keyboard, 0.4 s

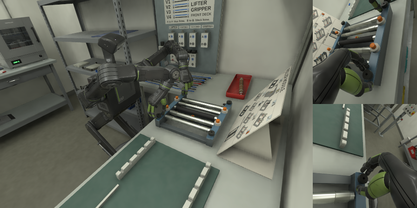R -40 480 671, 0 100 -1, -87 -1 -49, 33, tips 15 23 125, 24 71 126, 6 71 125, -10 41 66, -21 39 59. L 121 480 896, 0 100 0, -6 0 100, 33, tips 15 -23 124, 24 -71 126, 7 -71 125, -10 -40 66, -21 -40 59. Base. Camera 552, -6 52 85, 99 11 0

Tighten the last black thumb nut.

R> s1 q44 x1 L> a1 r1 q35 little 0 1 1
